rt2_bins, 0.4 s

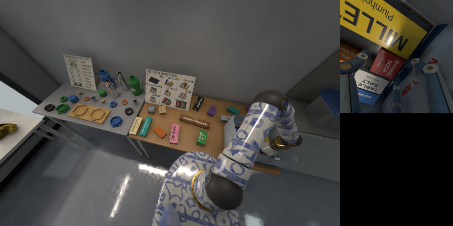R 360 -347 65, -1 2 -100, -100 0 1, 70, tips 0 -71 147, 25 15 147, -26 16 147. Base. Camera 9 169 846, 55 14 -83, 26 -97 0

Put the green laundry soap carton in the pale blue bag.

0 128 128 131 128 128 128 127 128 129 128 128 128 128 128 128 128 128 128 128
